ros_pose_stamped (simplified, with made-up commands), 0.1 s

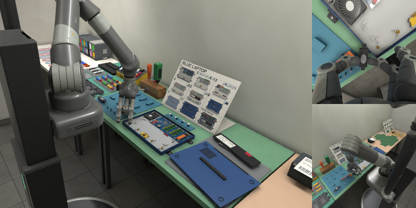R 405 135 52, -5 0 -100, -68 -73 4, 16, tips 0 -22 158, 30 94 176, 0 18 160, -30 95 176. Base. Camera -224 -868 737, 56 68 -47, 79 -61 5
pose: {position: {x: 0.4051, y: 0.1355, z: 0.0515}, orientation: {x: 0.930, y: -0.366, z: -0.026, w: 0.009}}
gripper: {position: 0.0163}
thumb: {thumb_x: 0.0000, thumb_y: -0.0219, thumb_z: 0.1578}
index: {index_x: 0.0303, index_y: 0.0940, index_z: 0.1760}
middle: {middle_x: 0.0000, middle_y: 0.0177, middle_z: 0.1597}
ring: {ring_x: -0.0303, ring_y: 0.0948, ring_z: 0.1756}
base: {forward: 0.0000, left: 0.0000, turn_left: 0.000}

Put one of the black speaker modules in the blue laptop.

pose: {position: {x: 0.3991, y: 0.1045, z: 0.0494}, orientation: {x: 0.870, y: -0.492, z: -0.026, w: 0.019}}
gripper: {position: 0.0015}
thumb: {thumb_x: 0.0000, thumb_y: -0.0158, thumb_z: 0.1540}
index: {index_x: 0.0303, index_y: 0.0941, index_z: 0.1759}
middle: {middle_x: 0.0000, middle_y: 0.0070, middle_z: 0.1539}
ring: {ring_x: -0.0303, ring_y: 0.0944, ring_z: 0.1758}
